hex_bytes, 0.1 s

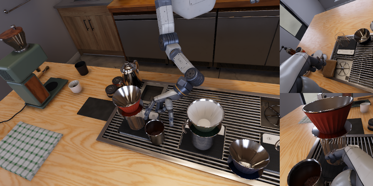R -51 624 467, -32 69 -65, -90 0 45, 94, tips 15 -8 124, 24 102 125, 6 102 125, -10 41 66, -21 39 59. L 297 284 699, 0 100 0, -38 0 92, 96, tips 15 12 123, 21 -106 124, 4 -106 125, -13 -107 122, -28 -104 102. Camera 702, -14 69 71, 98 20 0

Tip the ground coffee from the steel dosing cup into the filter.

83F805886800800800054800800800800800800800800800800800800800800800800800800800800800000800800800800800800800800800800800800800800800
